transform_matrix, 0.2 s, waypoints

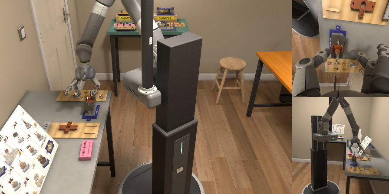R 375 288 976, 3 6 -100, 55 83 7, 62, tips 0 -43 176, 30 114 166, 0 42 178, -30 112 167. Base. Camera -1010 834 1863, 69 -49 -54, -58 -82 -1
matrix: -0.834 0.551 0.030 0.375 0.552 0.832 0.059 0.288 0.007 0.065 -0.998 0.976; gripper: 0.062; thumb: 0.000 -0.043 0.176; index: 0.030 0.114 0.166; middle: 0.000 0.042 0.178; ring: -0.030 0.112 0.167
base: 0.000 0.000 0.000

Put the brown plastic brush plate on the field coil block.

matrix: -0.552 0.833 0.050 0.364 0.834 0.550 0.042 0.310 0.007 0.065 -0.998 0.983; gripper: 0.111; thumb: 0.000 -0.072 0.176; index: 0.030 0.124 0.158; middle: 0.000 0.069 0.178; ring: -0.030 0.124 0.157
